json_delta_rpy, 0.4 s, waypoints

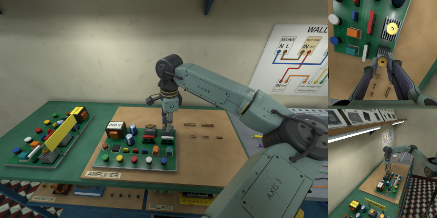R 659 16 103, 0 0 -100, 96 27 0, 22. Base. Head 4 38. Camera 242 6 505, 79 5 -62, 7 -100 0

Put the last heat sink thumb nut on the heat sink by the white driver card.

{"arm": {"position": {"x": 1.2, "y": 0.1, "z": -5.7}, "grip": 0.10}, "base": {"forward": 0.1, "left": 0.0, "turn_left": 0.0}}
